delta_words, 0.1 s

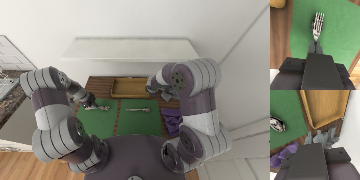R 130 589 437, 15 90 41, 1 -41 91, 18. L -289 650 350, 26 97 -1, -1 -1 -100, 7. Base. Head 0 52. Camera 692, 0 79 61, 100 0 0

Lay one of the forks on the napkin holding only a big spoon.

R right 0 L down 4 close 2 B500500500
